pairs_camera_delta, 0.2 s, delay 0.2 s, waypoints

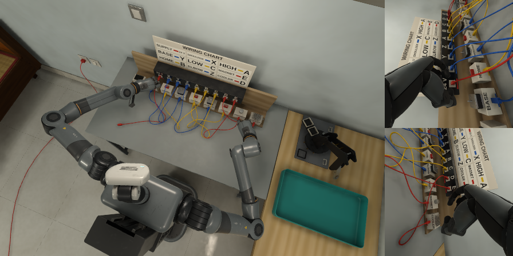R 293 2 1170, 43 -3 90, -41 -89 17, 16, tips 18 23 107, 26 69 109, 6 44 75, -13 40 67. L -237 -270 1296, 8 -45 89, -98 14 16, 17, tips 17 -23 108, 26 -69 109, 6 -44 74, -13 -41 66. Base. Camera 2108, 0 -34 -94

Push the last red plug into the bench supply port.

R: position x=+0 y=+0 z=-1 grip=+1 thumb thumb_x=+0 thumb_y=-1 thumb_z=+0 index index_x=+0 index_y=+0 index_z=+1 middle middle_x=+0 middle_y=+0 middle_z=+0 ring ring_x=+0 ring_y=+0 ring_z=-1 | L: position x=-24 y=+21 z=+0 rotation rx=-1.3 ry=-3.5 rz=-9.3 grip=+1 thumb thumb_x=+0 thumb_y=+0 thumb_z=+0 index index_x=+0 index_y=+0 index_z=+0 middle middle_x=+0 middle_y=+0 middle_z=+0 ring ring_x=+0 ring_y=+0 ring_z=+0 | base forward=+0 left=+0 turn_left=+0.0
